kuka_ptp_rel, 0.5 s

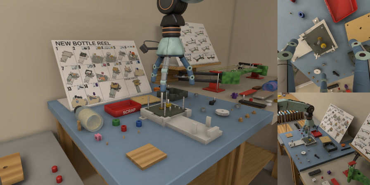R joints 10 44 60 1 69 72, 620 -114 116, 1 0 -100, 12 -99 0, 142, tips 0 -82 147, 70 41 147, -71 41 146. Torso joints 283. Base. Camera 412 456 243, 48 -84 -26, -87 -50 -1

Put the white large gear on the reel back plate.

PTP_REL {A1 3.77, A2 -9.62, A3 16.89, A4 0.61, A5 -7.25, A6 -0.64}
GRIP(109.6)
SET_thumb({thumb_x 0.0, thumb_y 16.8, thumb_z 0.0})
SET_index({index_x -18.9, index_y -10.4, index_z 0.2})
SET_middle({middle_x 19.0, middle_y -10.8, middle_z 0.3})
